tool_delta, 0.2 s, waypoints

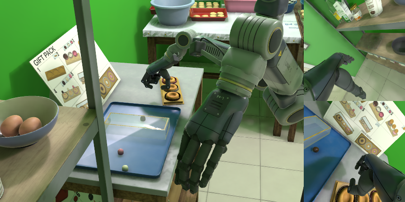R -7 675 1257, 0 100 0, -98 0 22, 18, tips 17 23 107, 17 69 108, 6 43 75, -10 40 66, -21 39 60. L 75 424 507, 0 100 0, 70 0 71, 96, tips 15 12 123, 21 -106 124, 4 -106 125, -13 -107 122, -28 -104 102. Base. Camera 726, -2 50 87, 100 4 0

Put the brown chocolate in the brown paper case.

R553508500500500500497t500503499i500499499m500500500r500500500l500500500 L500500500 B500500500
